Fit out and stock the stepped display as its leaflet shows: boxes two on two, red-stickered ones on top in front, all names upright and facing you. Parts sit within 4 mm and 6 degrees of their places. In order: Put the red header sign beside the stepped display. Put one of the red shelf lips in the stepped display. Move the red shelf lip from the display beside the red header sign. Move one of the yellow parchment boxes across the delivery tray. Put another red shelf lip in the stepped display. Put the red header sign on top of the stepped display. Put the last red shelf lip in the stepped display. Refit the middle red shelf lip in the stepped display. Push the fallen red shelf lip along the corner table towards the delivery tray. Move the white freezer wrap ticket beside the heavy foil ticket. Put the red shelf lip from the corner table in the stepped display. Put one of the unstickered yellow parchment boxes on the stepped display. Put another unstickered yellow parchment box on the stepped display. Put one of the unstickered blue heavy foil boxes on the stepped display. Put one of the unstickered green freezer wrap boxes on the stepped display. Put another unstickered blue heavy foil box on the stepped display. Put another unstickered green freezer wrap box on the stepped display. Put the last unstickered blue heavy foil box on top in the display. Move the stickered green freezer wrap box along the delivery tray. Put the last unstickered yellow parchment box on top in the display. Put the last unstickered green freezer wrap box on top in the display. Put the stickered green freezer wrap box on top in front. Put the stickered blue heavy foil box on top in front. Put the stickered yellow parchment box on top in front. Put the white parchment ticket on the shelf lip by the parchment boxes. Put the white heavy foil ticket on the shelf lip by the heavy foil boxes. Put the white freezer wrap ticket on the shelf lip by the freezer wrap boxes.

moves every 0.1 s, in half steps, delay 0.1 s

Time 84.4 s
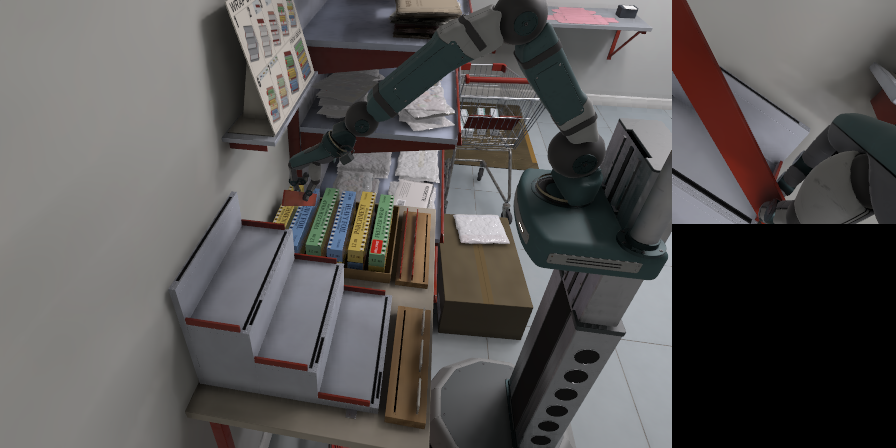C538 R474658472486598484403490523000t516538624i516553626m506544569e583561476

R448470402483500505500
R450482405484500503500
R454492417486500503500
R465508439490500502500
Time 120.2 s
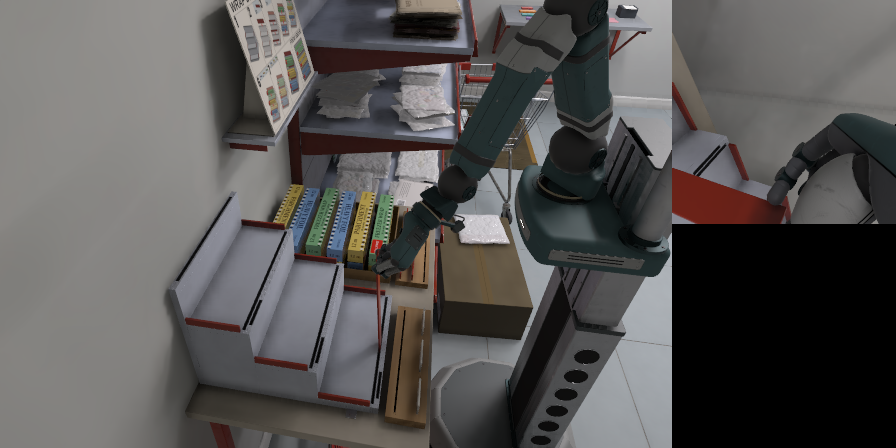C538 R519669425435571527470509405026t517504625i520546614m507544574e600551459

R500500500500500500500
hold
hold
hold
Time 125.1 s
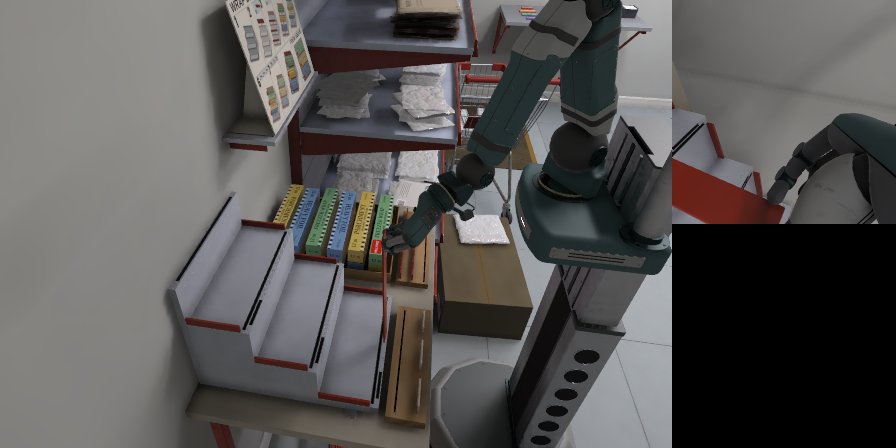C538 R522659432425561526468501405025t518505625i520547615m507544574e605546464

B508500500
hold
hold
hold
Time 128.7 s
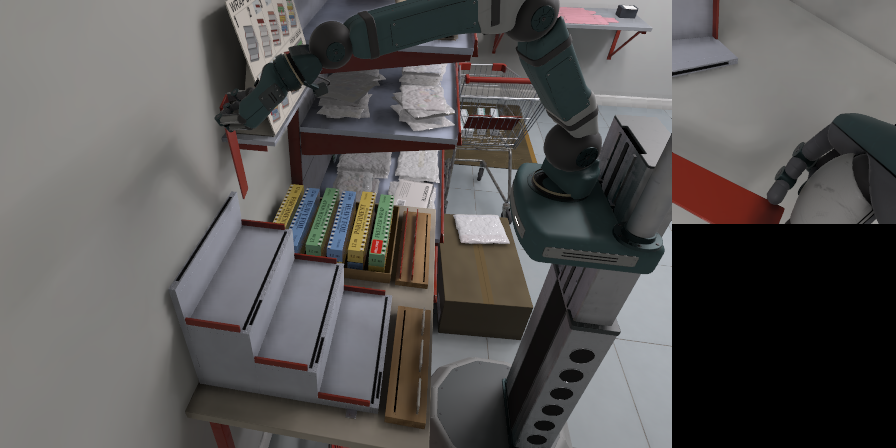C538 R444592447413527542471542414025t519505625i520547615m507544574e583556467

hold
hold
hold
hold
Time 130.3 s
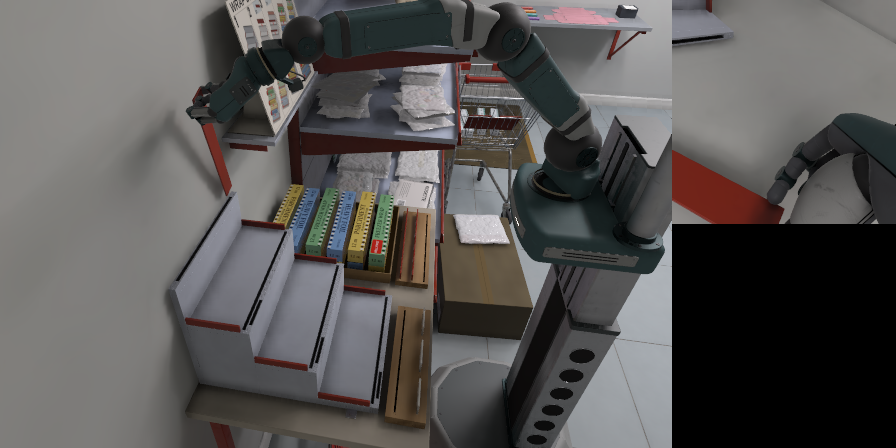C538 R431589447414526544468539414025t519505625i520547615m507544574e570566465

R462498501498502502500
R468498502
R476498502
R488498502500500502500
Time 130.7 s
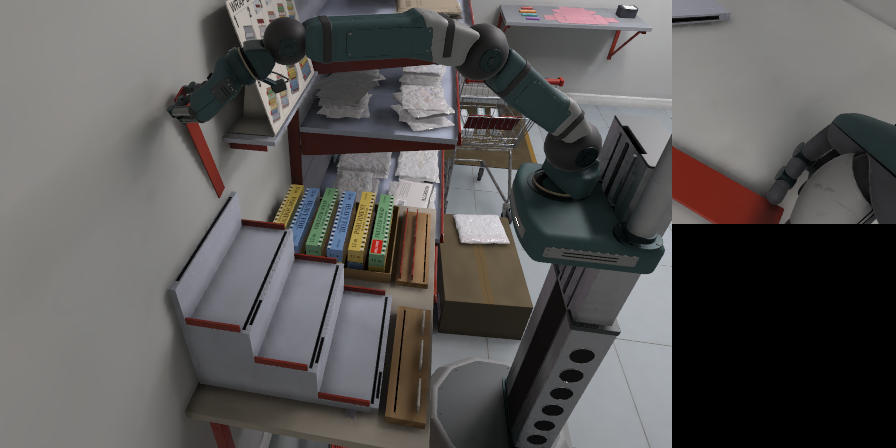C538 R424589447414525544467538414025t519505625i520547615m507544574e563574464

hold
hold
hold
hold
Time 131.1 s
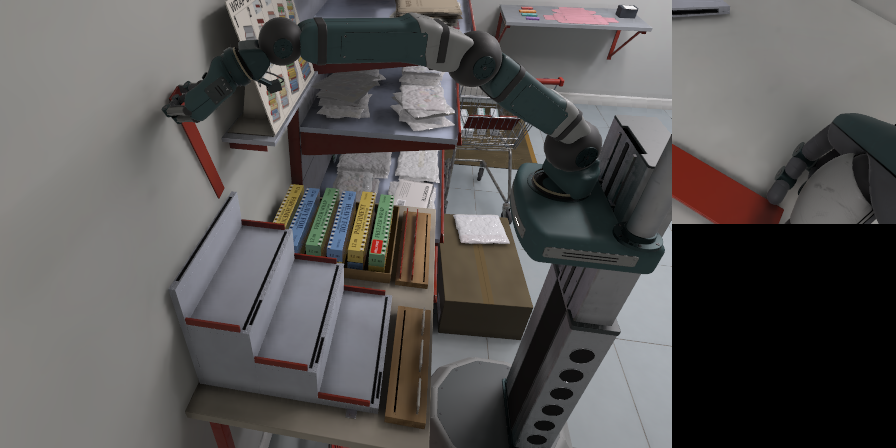C538 R423589447414525544466538414025t519505625i520547615m507544574e562575464

R498510498
R496520499498500500500
R493532495
R493538493496500503500
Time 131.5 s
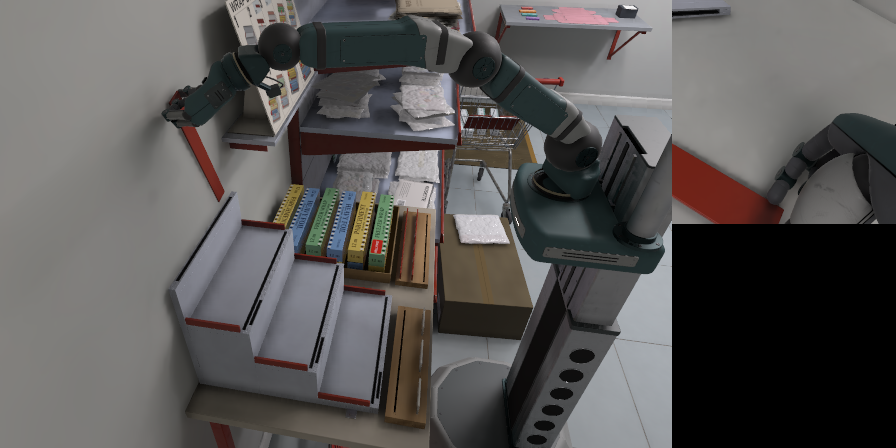C538 R422592447414525544466537414025t519505625i520547615m507544574e562575464

R492544487494500503500
R493548483492502501500
R492554479490502502500
R489554476489502504500
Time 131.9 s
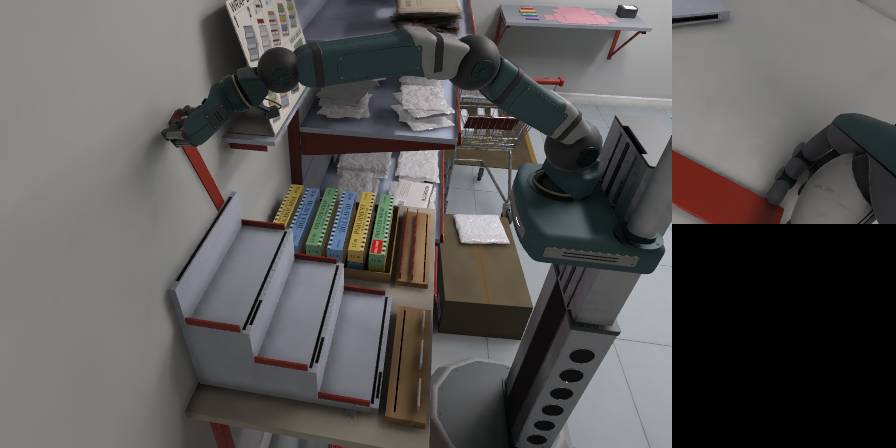C538 R421602444414526544465532412025t516505625i520547615m507544574e561577463

R489556474487502504500
R486556470484502503500t509521499i500491494
R485554464480502504500t513521499
R485556460480502502500i499491493
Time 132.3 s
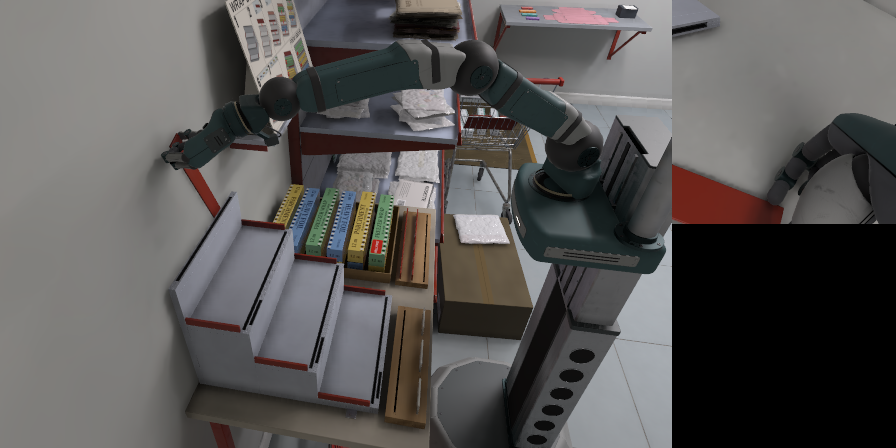C538 R420612440414528543462522410027t516503625i520546615m507544574e560579461

R486556458478502502500t513521499i500491493
R488554455478502504500t512518500
R487554453476502504500
R489550453476502504500
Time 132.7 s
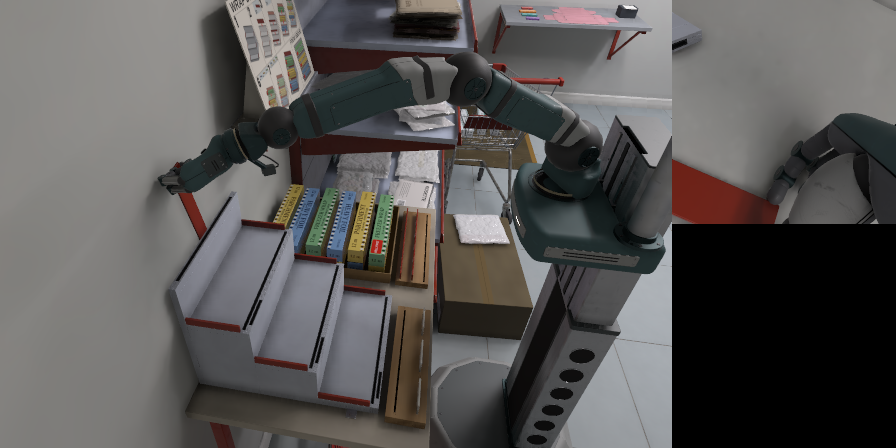C538 R418622433414532540460508409028t523502625i521545613m507544574e557584459

R492548457478502504500t505519500
R491548461478502504500t502519500i499493497
R491548463478502504500t501519500i499494498
R492548467478502504500t500519500i499494499
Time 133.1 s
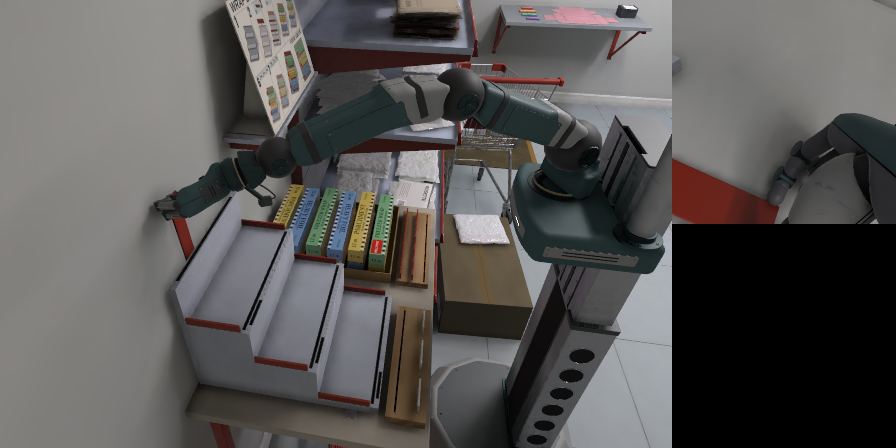C538 R416632425414536536459493409027t522502625i522545614m507544574e554591456

R491546471480500504500t499519500
R491542475485500505500
R492538479486500503500t503519500i497494496
R491532483490500502500t506518500
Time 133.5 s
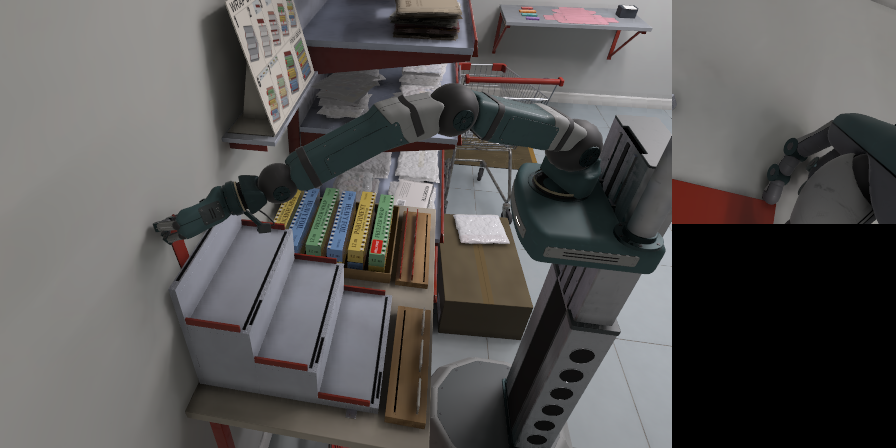C538 R416641419413538532459482411027t517503625i522545615m507544574e552597453

R492516491494500501500t509517500
Rt508519500i500494497
hold
hold
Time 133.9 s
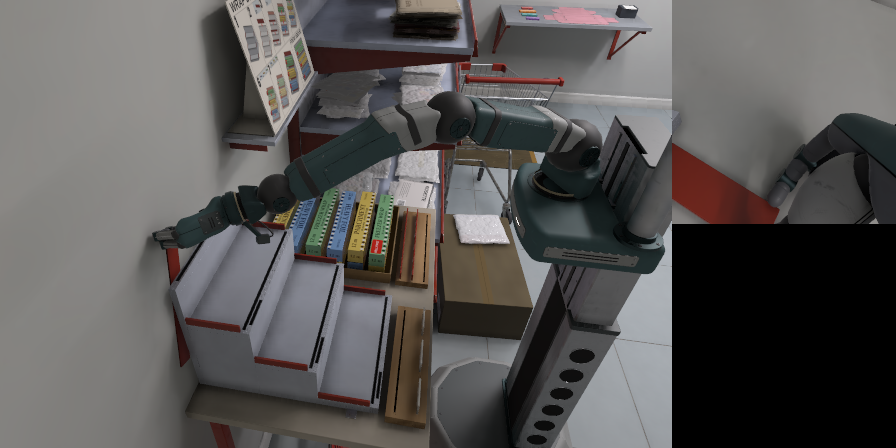C538 R415643418413538531459479411021t527507625i521543614m507544574e552599453

R496508503t495513500
R494518501498500502500t490510500i499497498
R493528497t490510500
R493534495498500500500t491511500
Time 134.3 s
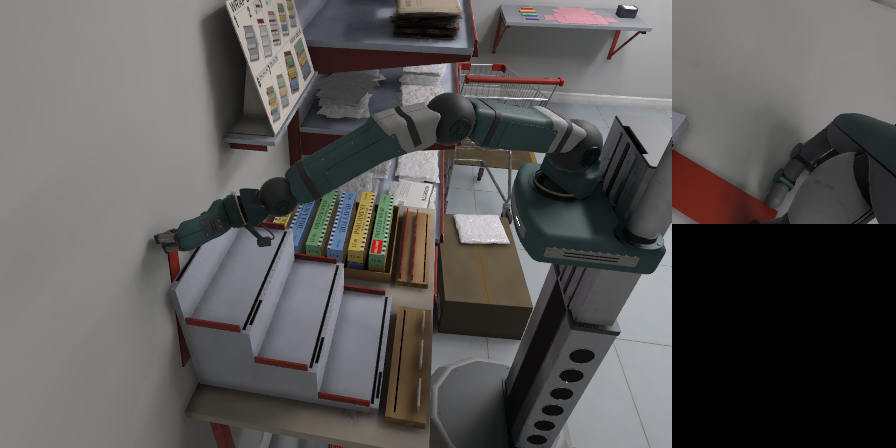C538 R416645418413538531459478411018t524510626i520543614m507544574e551600453

R491542494498500500500t493512499
R491544494t495517499i500497499
R489542494498500502500
R488542492t499512499
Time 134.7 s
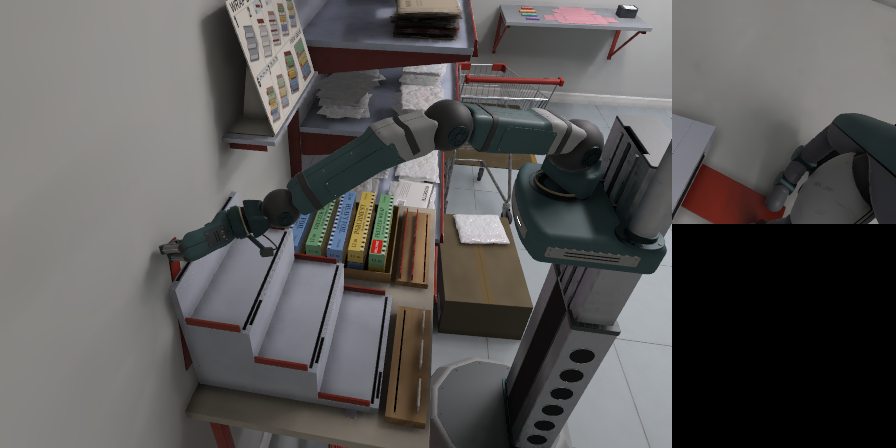C538 R416653418413539531458477412007t520519625i520539612m507544574e550604452

R486534492t500509499
R487530494502498502500t501505500
R487522496504498501500t502503500
R488518500506498501500t502502500
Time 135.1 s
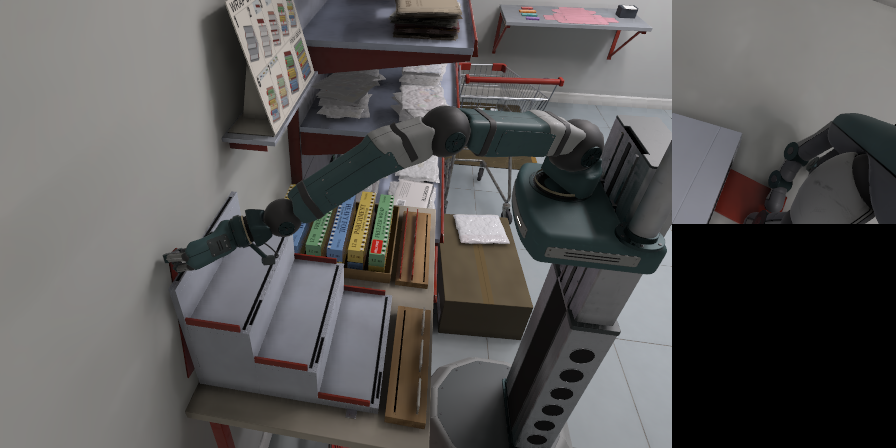C538 R416658418413539531459478412003t524523625i520539612m507544574e550606452

R489512504506498501500
R491510506508500501500t498502500
R492508510510500498500t495501500
R492506514510500498500t493500501
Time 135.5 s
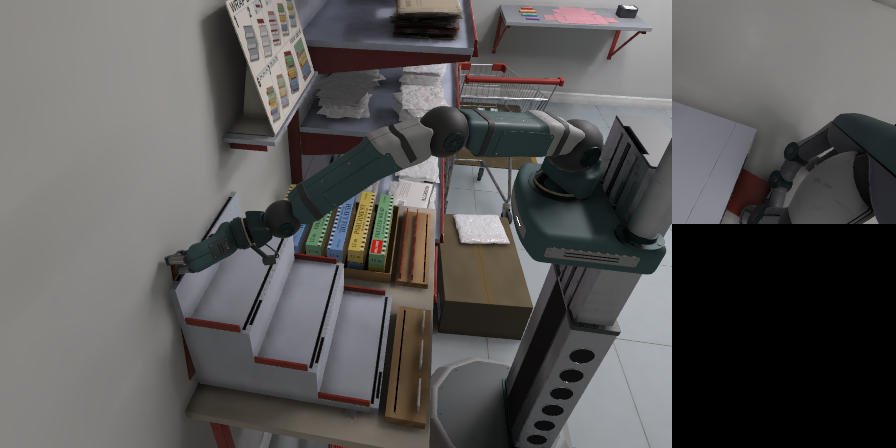C538 R416660420414538533459483411000t527527624i520539612m507544574e550606453

R493506520512500500500t490499501
R494506523512500500500t490498501
R494506525512500500500
R493504528512500500500t490498501
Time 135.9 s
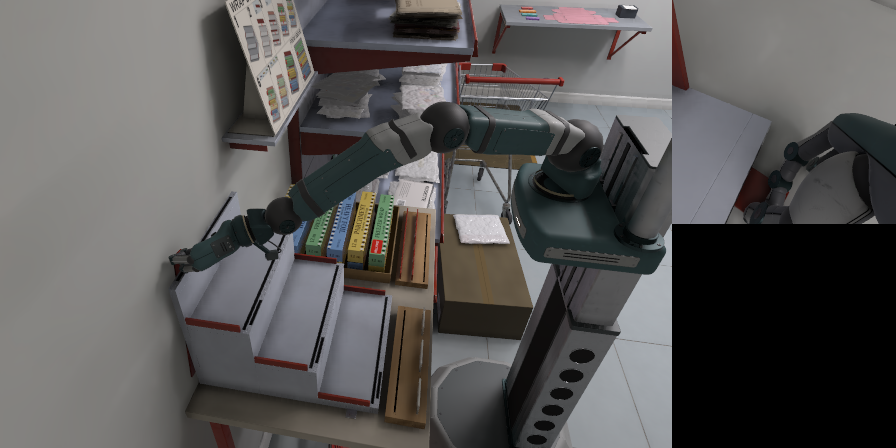C538 R417661424414537536458491409000t526529624i520539612m507544574e550604454

R493504528514500499500
R493504530514500499500
R493504530512500500500
R493504530512500500500
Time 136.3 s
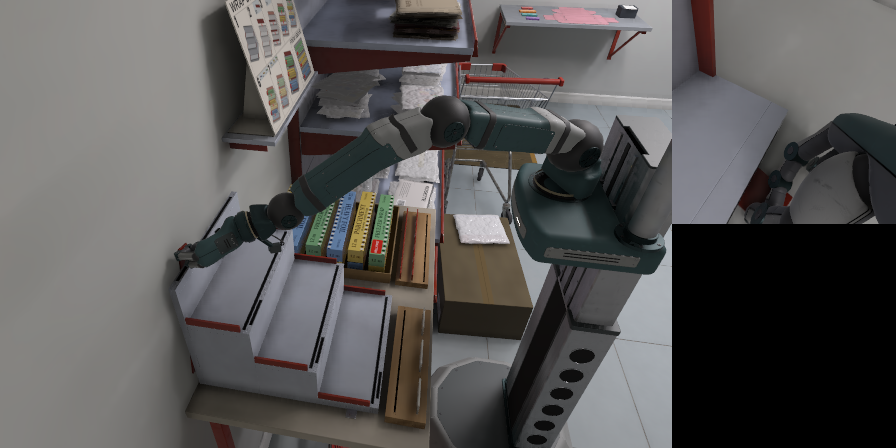C538 R419662429415535539458499409000t525529624i520539612m507544574e550601456

R493504530512500500500
R493504530512500498500
R493502528512500498500
R493502526512500500500
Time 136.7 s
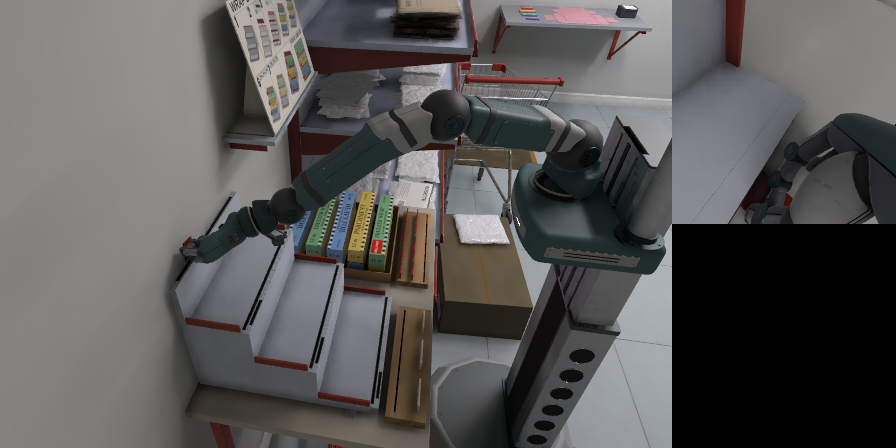C538 R420663435415533541458507409000t525529624i520539612m507544574e550599458

R492502524510500500500
R492500522508500501500
R491500520508500501500
R491500516
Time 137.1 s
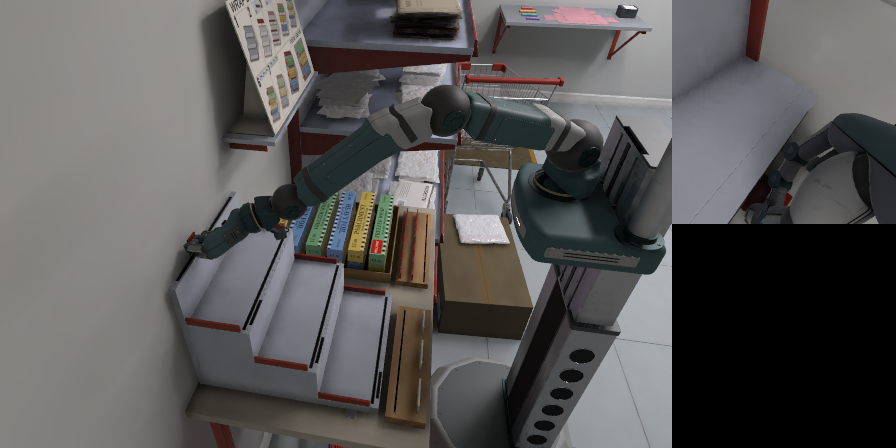C538 R420663439415531543459512410000t525529624i520539612m507544574e551598459

R490498512504500499500
R489498506
hold
hold
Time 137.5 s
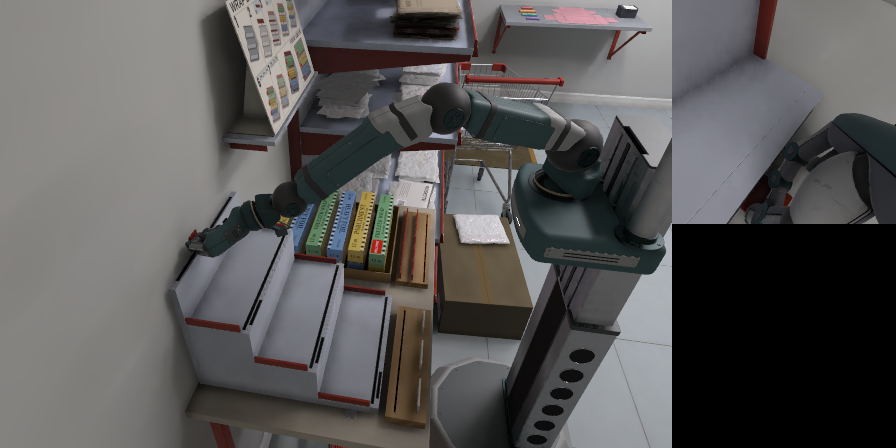C538 R421663440416531544459514410000t524529624i520539612m507544574e551597460

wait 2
R487496498500500502500
R487494494498500502500
R486490490496500503500
R486488488
R486486488498498502500t491500500
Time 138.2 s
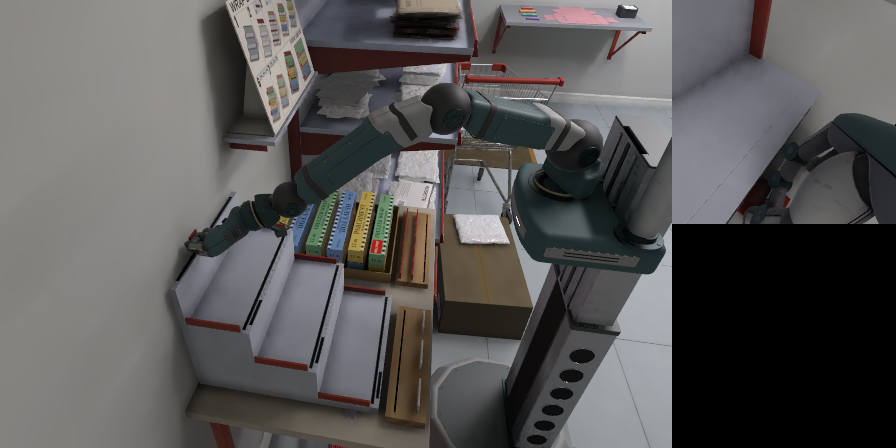C538 R420662439416532543458512410001t525525625i520539612m507544574e551597459

R486488488498498502500
R486490490
hold
hold
Rt490493500
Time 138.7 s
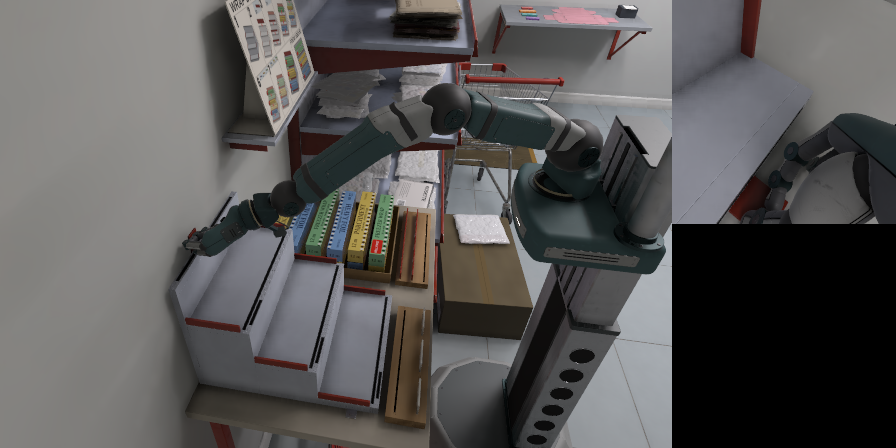C538 R420661438416533543458510410003t525523625i520539612m507544574e551597459

Rt490482500
Rt490481500
Rt492486499
R493498497500500502500t495491499
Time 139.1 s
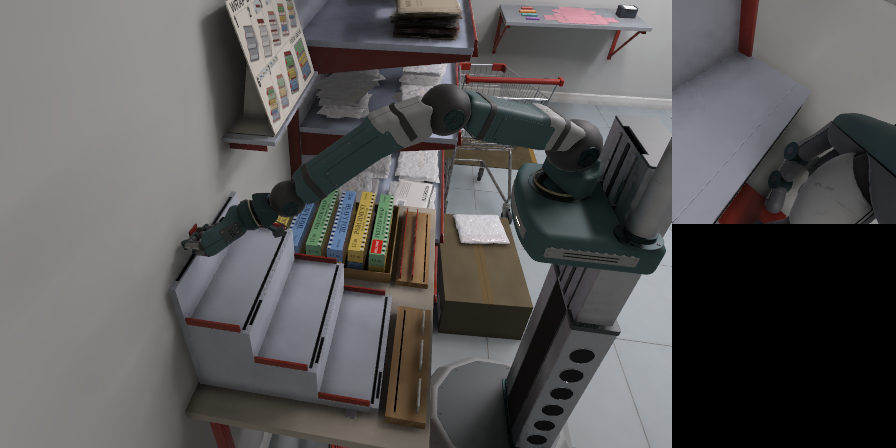C538 R419661438415532543458510410020t521506625i520539612m507544574e551598459

Rt498495499
Rt501500500
Rt504511501
Rt504517502
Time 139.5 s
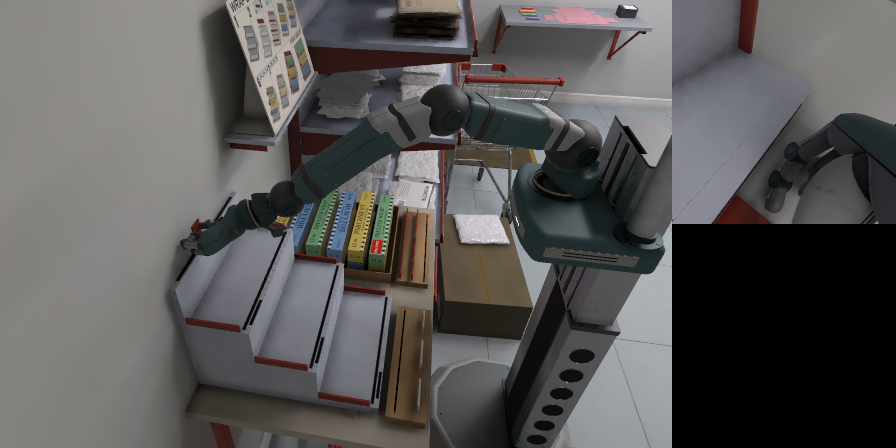C538 R419661438415532543458510410026t522500624i520539612m507544574e551598459

Rt504519501
Rt501519500
Rt497517500
Rt490512500
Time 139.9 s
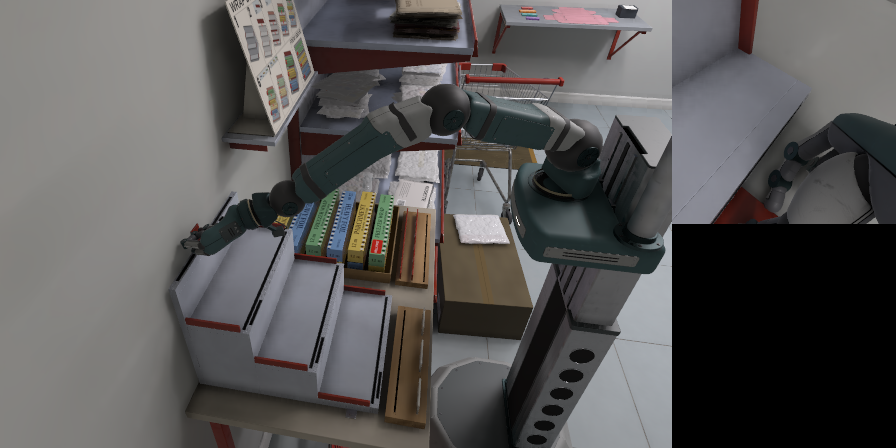C538 R419661438415532543458510410016t529511625i520539613m507544574e551598459

Rt486509500
Rt486504499
Rt487496499
Rt489490499i500501500
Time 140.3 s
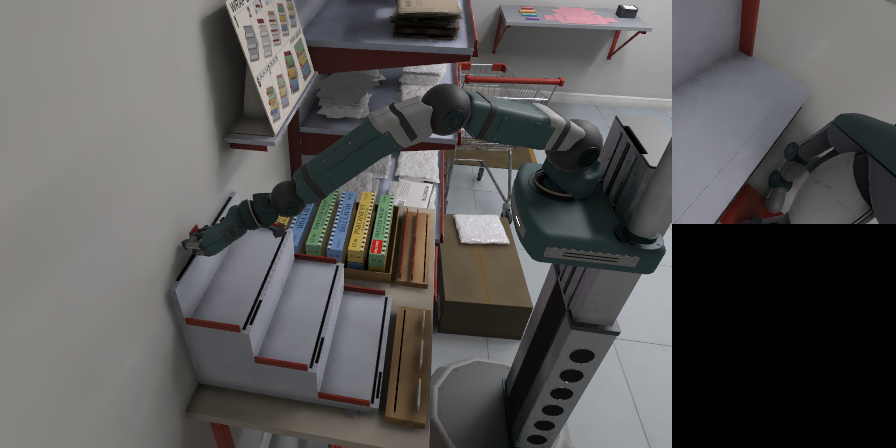C538 R419661438415532543458510410012t523514625i520539612m507544574e551597459

Rt491487499
Rt494492499
Rt498498500
Rt500506501
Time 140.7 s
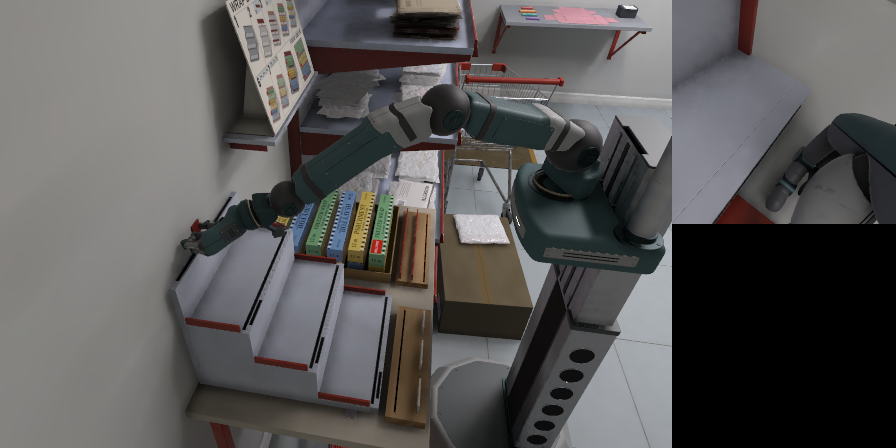C538 R419661438415532543458510410026t519501624i520540612m507544574e551598459

Rt500510502
hold
hold
hold
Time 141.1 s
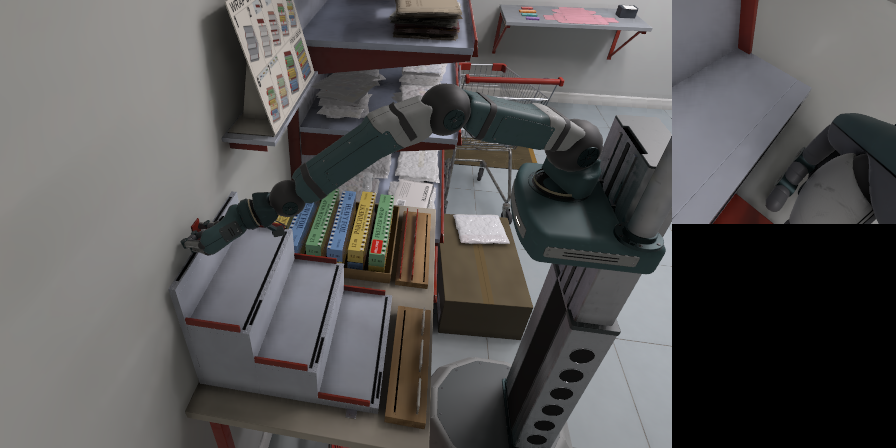C538 R419660438415532543458510410023t521504625i520540612m507544574e551597459

Rt495509500
Rt492517499
Rt491517499
Rt490516499
Rt490514499
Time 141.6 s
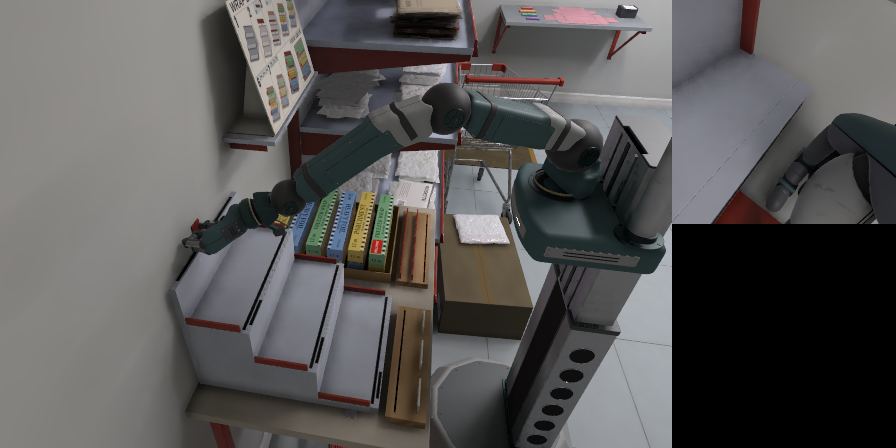C538 R420661439415532543458510410018t519508625i520540612m507544574e551597459

hold
Rt492513499
Rt493513499
Rt494512499
Rt495512499
hold
Rt496511500
Rt496511500i500500501
Rt497511500i500501502
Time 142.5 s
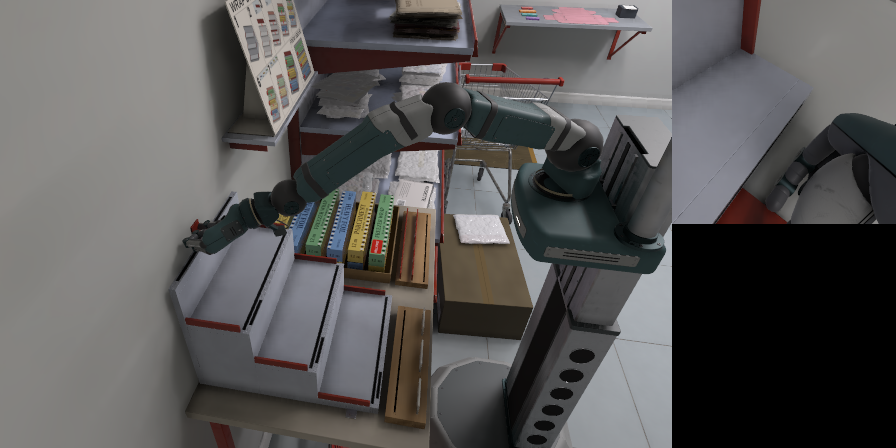C538 R420661439416532543458510410017t518510625i520540613m507544574e551597459

Ri500501502
Ri500501503
Ri500502502
Ri501502503
Ri501504504
Rt495512500i501505504
Ri501506503
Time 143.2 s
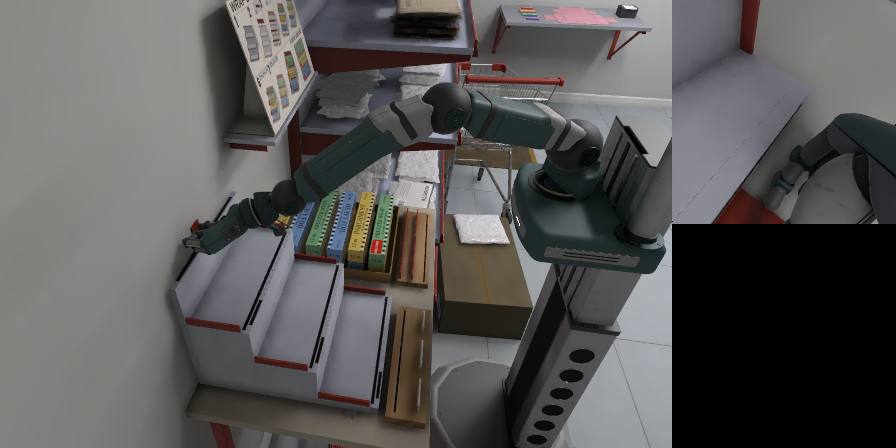C538 R420661439415532543458510410018t519511625i521543618m507544574e551597459

Rt494511499i500507503
hold
Rt494510499
Ri499505502
Ri499504502
Ri500502502
Rt496509499i501500501
Ri500496499
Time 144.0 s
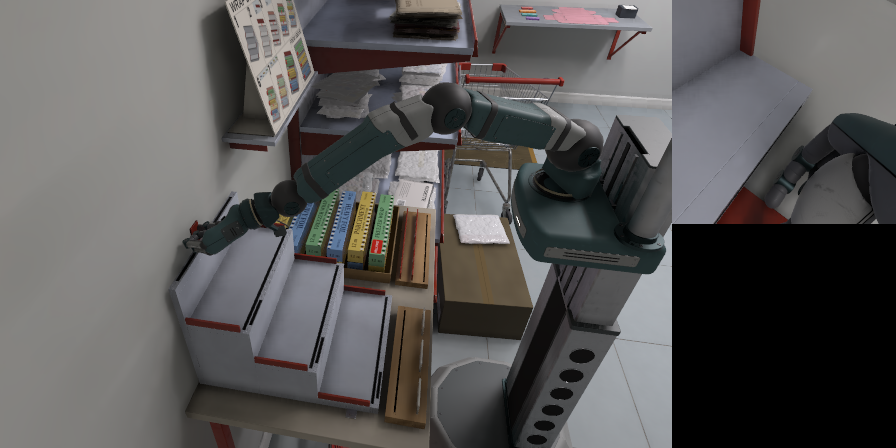C538 R420661439415532543458510410017t518512625i520544618m507544574e551597459

Rt496509500i500494497
Ri500494496
Rt497511500i500496497
Ri500497497
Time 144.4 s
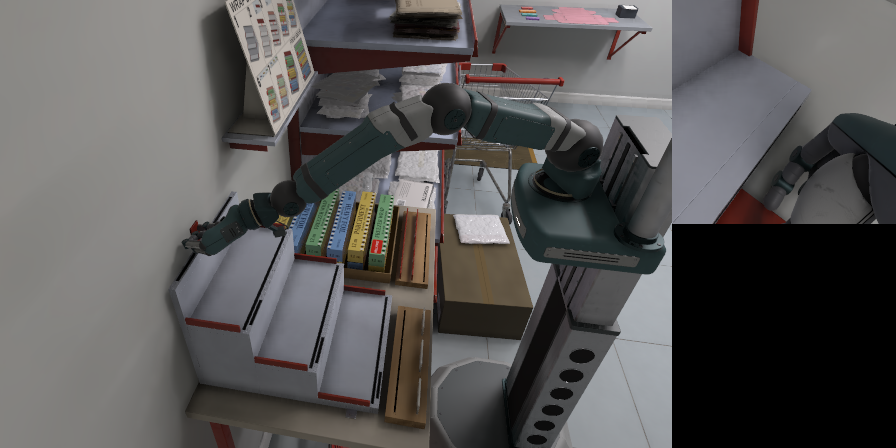C538 R420661438415532543458510410018t519510625i520542617m507544574e551597459

Ri500498497
Rt495511499
Ri499498497
Rt494510499i499497498
hold
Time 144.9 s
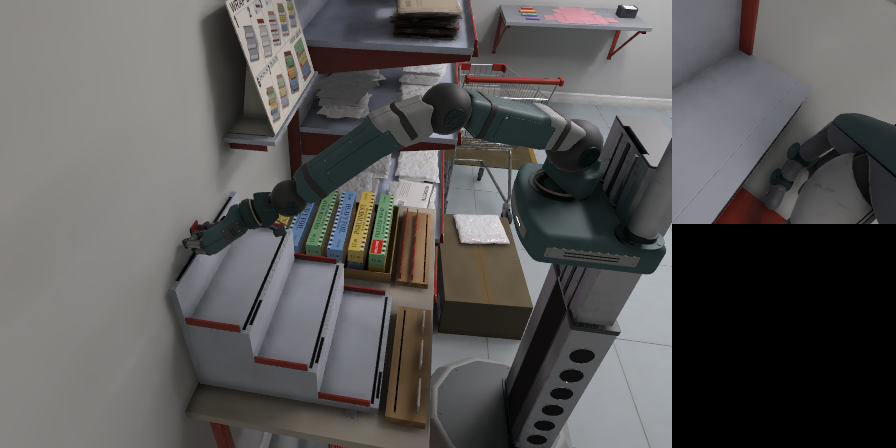C538 R420661439415532543458510410016t519511625i521541614m507544574e551597459

Rt498509500i500501502
hold
hold
Rt496496500i500503503
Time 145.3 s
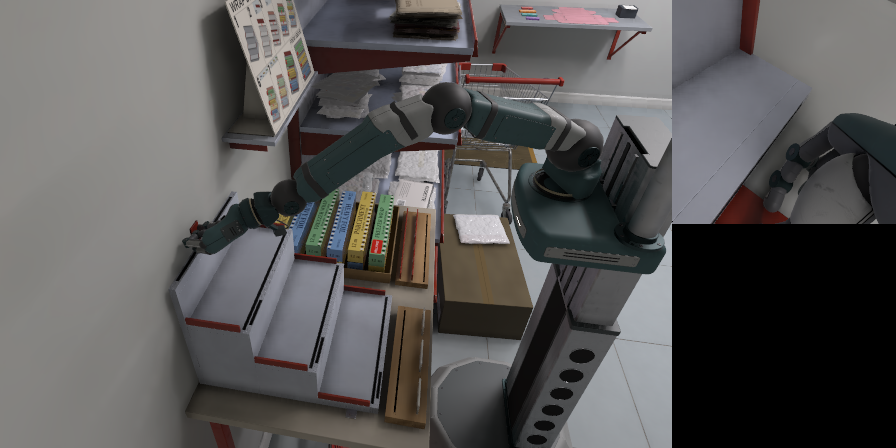C538 R420661439415532543458510410014t520513625i520540615m507544574e551597459

Rt494493499i501505504
Rt492493499i500506505
Rt491495499i500509506
Rt490496499
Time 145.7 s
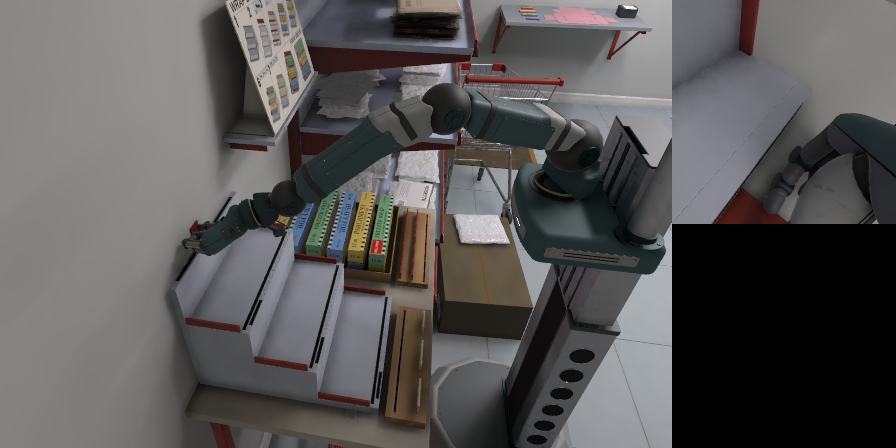C538 R420661438415532543458510410018t518508624i520538615m507544574e551597459

Ri500509505
Ri500508504
hold
hold
Rt504508501i500498498
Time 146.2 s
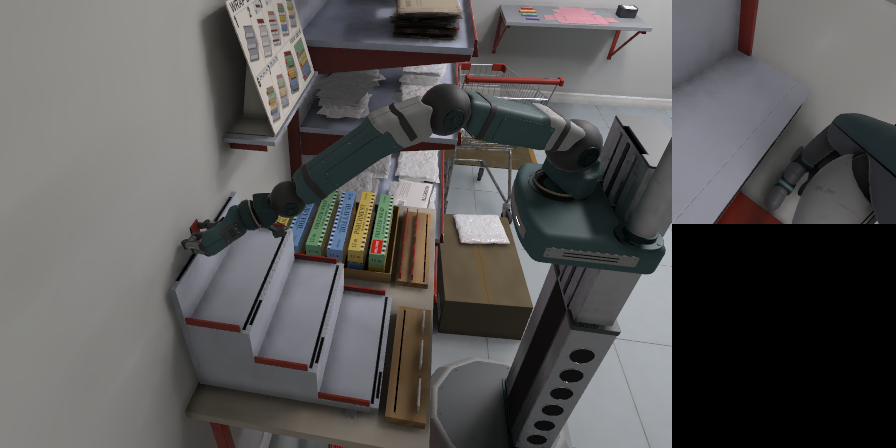C538 R419661438415532543458510410024t515504624i520543617m507544574e551597459

Rt505508501i500496497
Rt505508501i500495497
Ri500499500
Rt496506500i500501501
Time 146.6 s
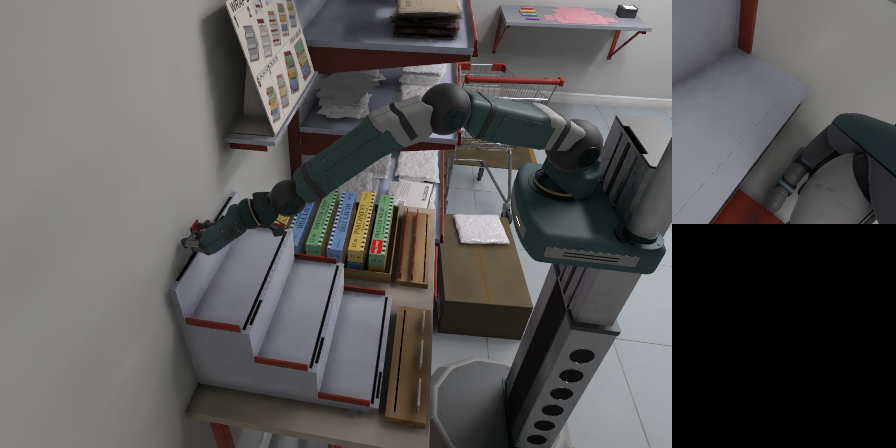C538 R419660439415532543458510410020t521506625i520539614m507544574e551597459

Rt492507500i500503502
Rt491507500
Rt491507500i500501500
hold
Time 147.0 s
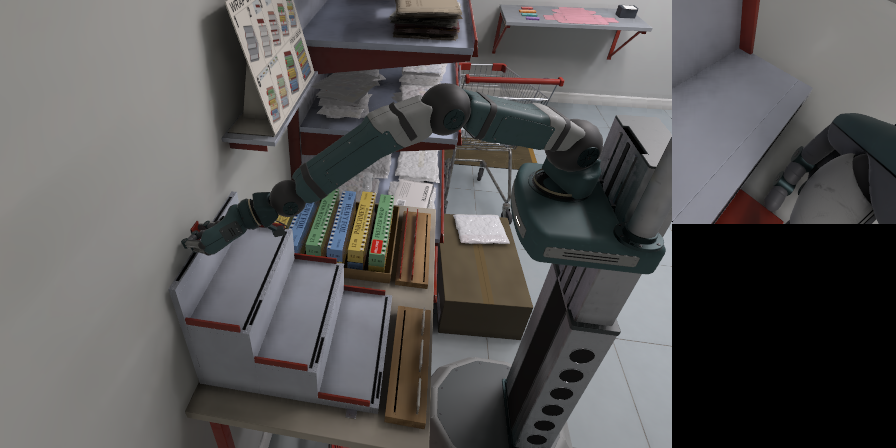C538 R419661439415532543458510410021t520507625i520542616m507544574e551597459

Rt491507500
hold
R490498492
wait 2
R488496492498500502500
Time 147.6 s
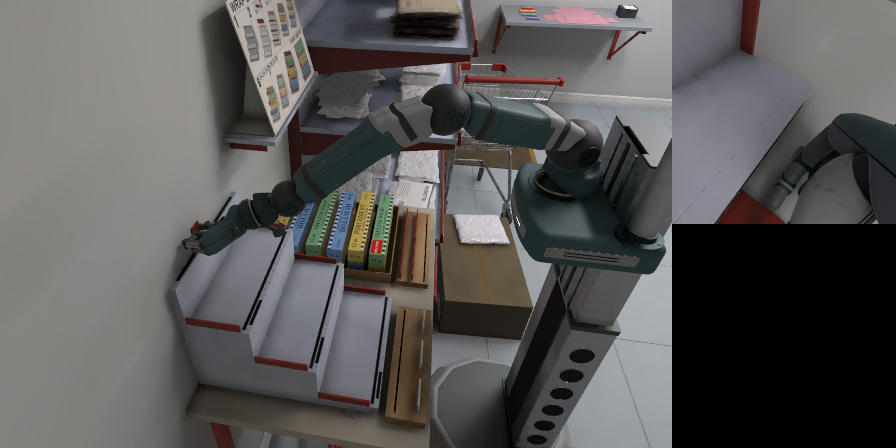C538 R419661439416532543458510410021t519507625i520542616m507544574e551598459

R488494492494500503500
R488494492492502503500
R488494492492502503500
R488494492492502503500
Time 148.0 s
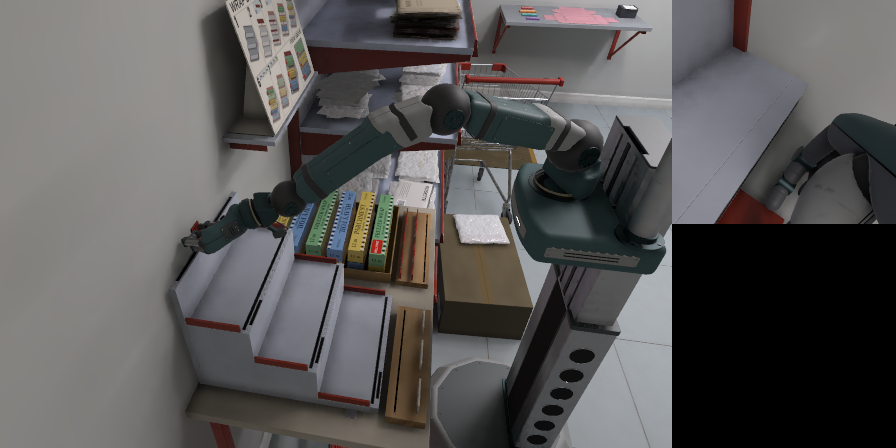C538 R419660439416533543456504410020t519508625i520542616m507544574e551597460

R488494492490502502500
R488492492491502504500i500499501
R488492492491502504500
R489492494492502503500
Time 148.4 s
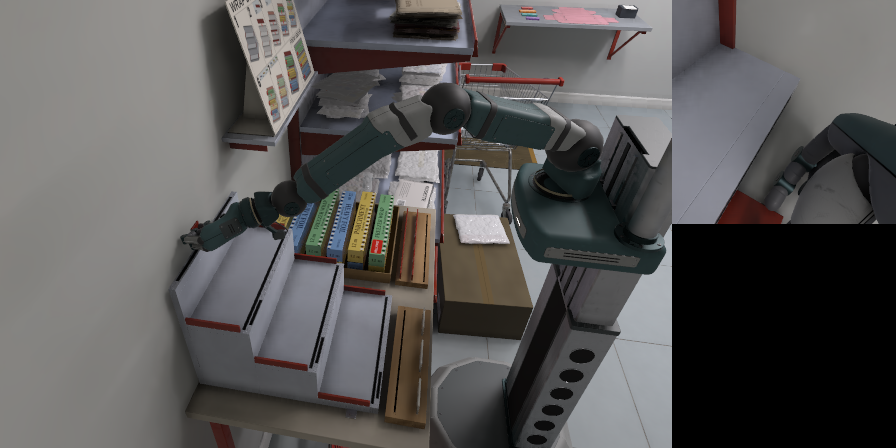C538 R419660439416535542454497411020t518507625i520541616m507544574e551597460

R489494494492502503500
R489494494491502504500
R489492494491502504500t493507500i501502500
R489492494491502504500
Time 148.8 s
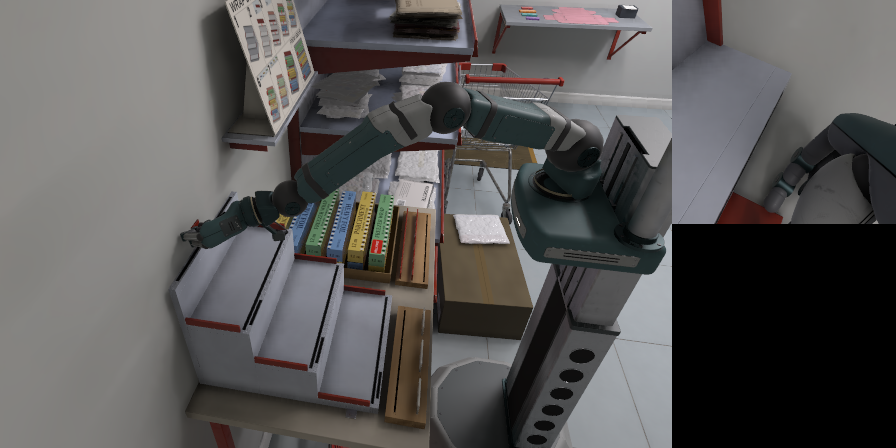C538 R419659440417537541452490413020t517507625i520540616m507544574e551597460

R489492494491502504500
R489492494490502502500i500501501
R489492494492500503500
R489494494496500503500
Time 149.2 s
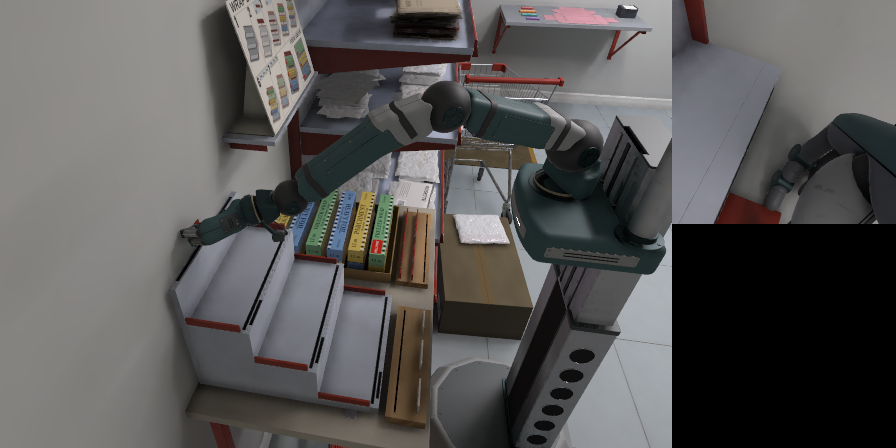C538 R419658440417539540451483415020t516507625i520541615m507544574e551596460

Ri500501502
hold
Ri500502502
Ri500503502
Ri500505502
Ri500506502
hold
Ri500506502
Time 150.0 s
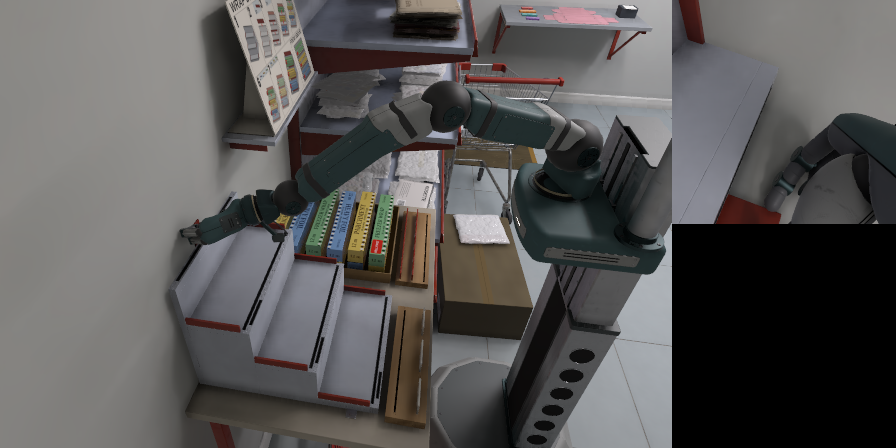C538 R419658440417540540451483415020t516508625i520542615m507544574e551596460

hold
R487496494496500503500i501504503
R487496494494500503500i500502503
R489496494492500503500i500499502
R487498496492500503500
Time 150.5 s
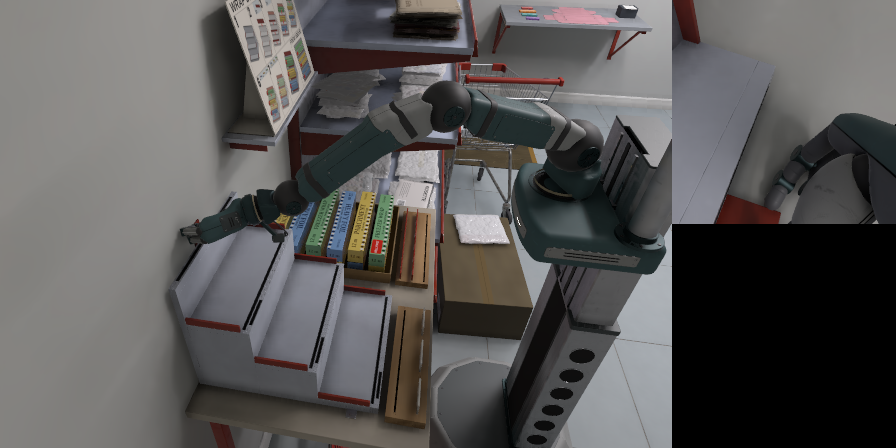C538 R419658440417540539450479416020t515508625i520541616m507544574e551597461

R487498498492502503500
R489498498492502503500i501502501
R489498498494500503500i501503501
R489500496i501504501
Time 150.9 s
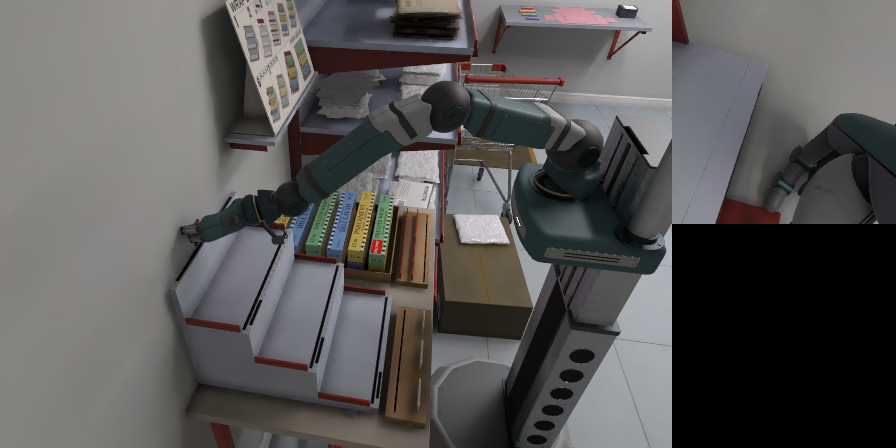C538 R419658440417541538449474418020t514507625i520540616m507544574e551597461

Ri500505501
hold
Rt502493500i500504503
Rt503486499i499502502
Rt505486499i500499501
